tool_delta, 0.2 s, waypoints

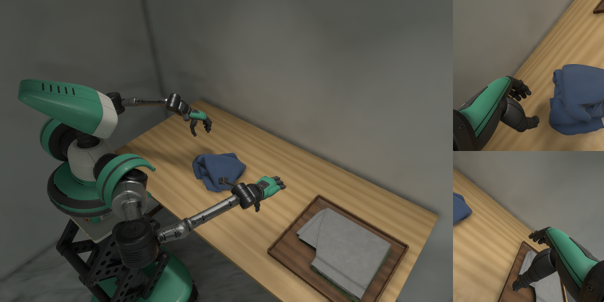R 98 906 751, 17 96 21, 60 -27 75, 96, tips 15 -12 123, 21 106 124, 4 106 125, -13 107 122, -28 104 102. L -171 964 1210, 0 100 -1, -89 -1 -45, 51, tips 15 -14 124, 21 -80 125, 4 -80 125, -12 -80 122, -28 -82 109. Base. Camera 1930, -3 67 74, 100 5 0

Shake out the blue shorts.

R526503502495507485500 L497494507500500506499t500500500i500500500m500500500r500500500 B500500500
